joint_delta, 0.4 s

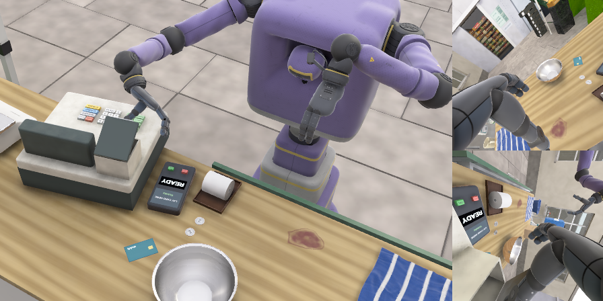R joints 59 43 -31 71 98 -66 -115, 642 -314 372, 79 17 -58, -21 98 0, 83, tips 17 -20 100, 26 100 102, 7 100 102. L joints 102 29 -69 93 66 -97 58, 550 138 520, 0 0 -100, -100 0 0, 83, tips 17 11 104, 26 -92 107, 7 -92 107. Torso joints 426. Camera 1530 340 1380, -65 -29 -71, -45 89 5

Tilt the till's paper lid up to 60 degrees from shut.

R619445463377472423526500t497499499i500500500m500500500
